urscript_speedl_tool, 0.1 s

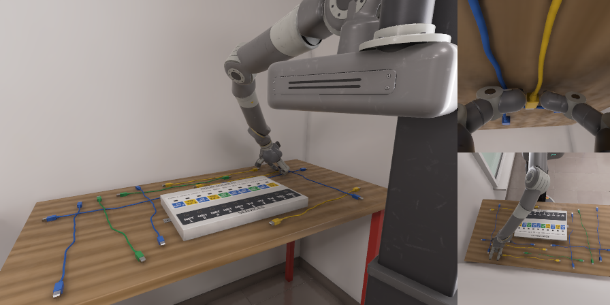R 251 395 1240, 42 82 39, -55 -10 83, 15, tips 0 -21 158, 30 125 157, 0 17 160, -30 121 160. Base. Camera 404, 0 23 97, 100 1 0

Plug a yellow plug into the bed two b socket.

speedl(in_tool([0.000, 0.000, 0.000, 0.00, 0.00, 0.00]), a=5)
rq_move(242)
set_thumb([0.000, 0.000, 0.000])
set_index([0.000, 0.000, 0.000])
set_middle([0.000, -0.015, 0.000])
set_ring([0.000, 0.000, 0.000])
set_base([0.000, 0.000, 0.00])
